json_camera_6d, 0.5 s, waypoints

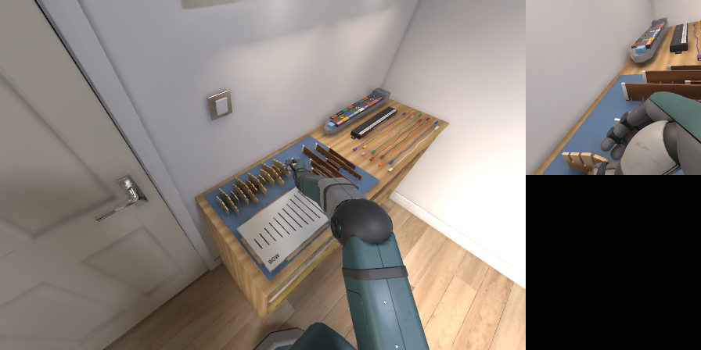R 106 -43 942, -61 -3 79, 70 -48 53, 14, tips 15 32 124, 21 61 125, 4 62 125. Base. Head 52 49. Camera 1562, 0 -66 -75
{"arm": {"position": [0.106, -0.043, 0.942], "rotation": [-0.363, -0.879, -0.310, 0.704, -0.477, 0.526], "gripper": 0.014, "thumb": [0.015, 0.032, 0.124], "index": [0.021, 0.061, 0.125], "middle": [0.004, 0.062, 0.125]}, "base": [0.000, 0.000, 0.000], "head": [0.900, 0.849]}

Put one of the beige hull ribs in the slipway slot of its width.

{"arm": {"position": [0.101, -0.042, 0.951], "rotation": [-0.362, -0.878, -0.313, 0.705, -0.478, 0.524], "gripper": 0.002, "thumb": [0.015, 0.039, 0.125], "index": [0.021, 0.053, 0.126], "middle": [0.004, 0.056, 0.125]}, "base": [0.000, 0.000, 0.000], "head": [0.899, 0.849]}
